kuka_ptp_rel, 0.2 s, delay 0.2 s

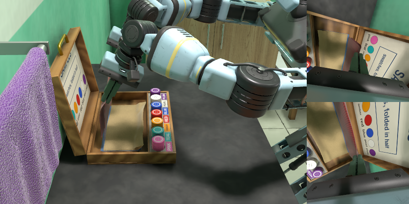R joints 135 -4 -87 43 75 -80 -41, 728 10 178, 48 -1 -88, 88 0 48, 2. L joints 133 26 -85 67 -105 81 -48, 731 196 175, 46 1 -89, 89 1 46, 2. Torso joints 291. Base. Camera 623 1040 680, -2 -85 -53, -100 2 0

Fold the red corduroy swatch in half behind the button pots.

R: PTP_REL {A1 -0.58, A2 -1.47, A3 0.06, A4 -3.34, A5 -0.12, A6 0.93, A7 -1.75}
R: GRIP(0.8)
L: PTP_REL {A1 -0.58, A2 -0.55, A3 -0.11, A4 -1.39, A5 -0.20, A6 -0.79, A7 -0.72}
L: GRIP(0.0)
